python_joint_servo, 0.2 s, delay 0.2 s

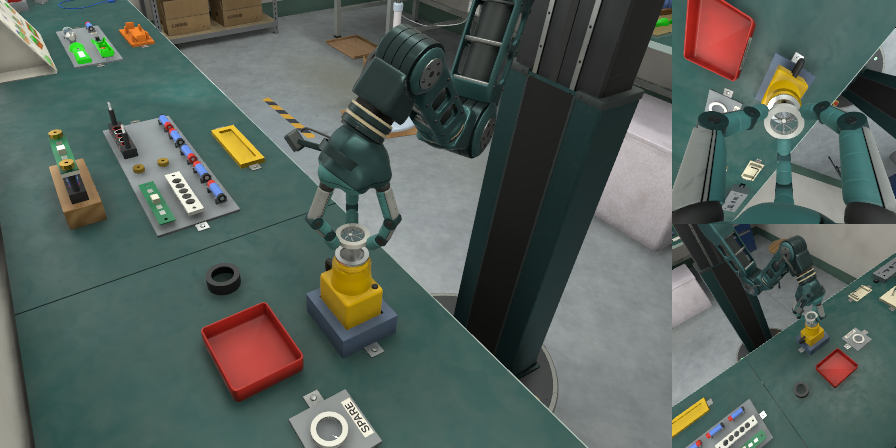R joints -24 15 122 -15 -99 -164, 450 137 183, 0 0 -100, -100 -1 0, 43, tips 0 -30 152, 26 15 152, -26 15 152. Torso joints 731. Base. Camera 745 609 636, -39 -68 -62, -87 49 1
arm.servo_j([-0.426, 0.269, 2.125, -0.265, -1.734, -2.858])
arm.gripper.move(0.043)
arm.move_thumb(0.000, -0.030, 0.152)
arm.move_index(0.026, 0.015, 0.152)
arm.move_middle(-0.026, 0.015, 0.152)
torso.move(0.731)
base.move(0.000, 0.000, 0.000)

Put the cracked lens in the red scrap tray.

arm.servo_j([-0.393, 0.248, 2.134, -0.265, -1.582, -2.853])
arm.gripper.move(0.028)
arm.move_thumb(0.000, -0.019, 0.148)
arm.move_index(0.013, 0.008, 0.147)
arm.move_middle(-0.013, 0.007, 0.146)
